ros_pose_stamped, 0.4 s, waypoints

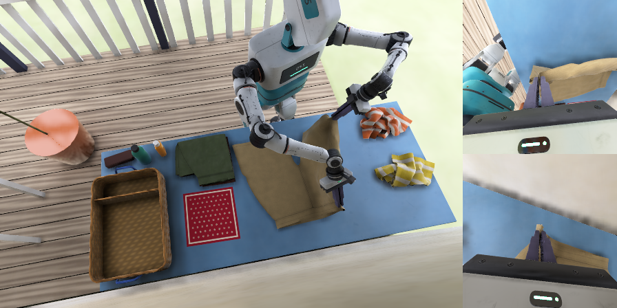R 722 -153 129, 62 -4 -79, -12 -99 -4, 5. L 391 61 224, -15 -35 -93, 93 -38 -1, 6. Base. Camera 673 -656 1296, -33 17 -93, 52 85 -3
right_pose: {position: {x: 0.7216, y: -0.1527, z: 0.1288}, orientation: {x: 0.943, y: -0.063, z: 0.327, w: 0.000}}
right_gripper: {position: 0.0051}
left_pose: {position: {x: 0.3914, y: 0.0605, z: 0.2243}, orientation: {x: 0.814, y: 0.548, z: -0.160, w: 0.104}}
left_gripper: {position: 0.0062}
base: {forward: 0.0000, left: 0.0000, turn_left: 0.000}

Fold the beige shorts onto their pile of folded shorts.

right_pose: {position: {x: 0.7158, y: -0.1729, z: 0.1436}, orientation: {x: 0.943, y: -0.064, z: 0.328, w: 0.001}}
right_gripper: {position: 0.0000}
left_pose: {position: {x: 0.3763, y: 0.0238, z: 0.2497}, orientation: {x: 0.814, y: 0.548, z: -0.161, w: 0.103}}
left_gripper: {position: 0.0066}
base: {forward: 0.0000, left: 0.0000, turn_left: 0.001}
